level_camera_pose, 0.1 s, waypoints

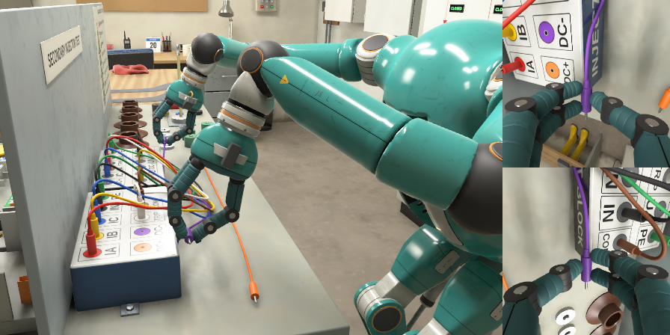R -204 311 1056, -45 89 -2, -86 -44 -28, 7, tips 0 -12 146, 12 12 146, -12 11 146. L -79 290 549, -41 89 -19, 89 44 14, 7, tips 0 12 146, 12 -12 146, -12 -11 147. Base. Camera 1189, 0 34 94, 100 -1 0
R449578514455589498414456472007t500500500i500500500m500500500 L480572387459589481589544514007t500500500i500500500m500500500 B500500500

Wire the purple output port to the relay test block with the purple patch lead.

R447580513458591498413459473000t500504498i500497499m500497499 L477575387461590482590541515000t500495498i500503499m500504499
